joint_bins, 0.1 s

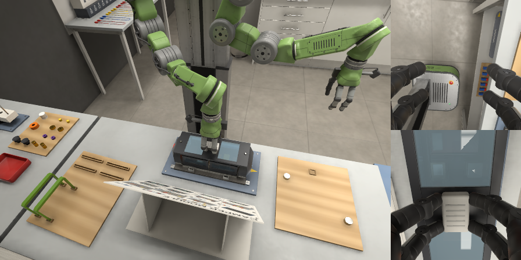R joints -46 12 44 49 132 132 -3, 425 168 131, 0 1 -100, -100 -2 0, 26, tips 19 -21 146, 18 21 146, -18 21 146, -18 -21 146. L joints 80 -22 84 52 119 150 -139, 150 590 200, 0 0 -100, 100 5 0, 69, tips 18 43 147, 18 -42 146, -18 -42 147, -18 42 146. Torso joints 830. Base. Camera 909 287 776, -63 -23 -74, -28 96 -6

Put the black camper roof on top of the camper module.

128 128 128 128 128 128 128 22 128 128 128 128 128 128 128 128 128 128 128 128 128 128 128 128 128 128 128 141 128 128 128 128 128 128 128 128 128 128 128 128 128 128 128 128
